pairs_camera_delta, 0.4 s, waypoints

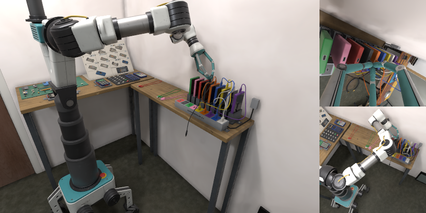R 275 -160 990, 41 91 -9, 36 -25 -90, 0, tips 0 -7 198, 4 3 199, -6 3 199. Base. Camera 1358, 0 -88 -47

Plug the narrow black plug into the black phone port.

position x=+0 y=-1 z=+0 thumb thumb_x=+0 thumb_y=+1 thumb_z=+0 index index_x=-3 index_y=-2 index_z=-2 middle middle_x=+4 middle_y=-2 middle_z=-2 | base forward=+0 left=+0 turn_left=+0.0
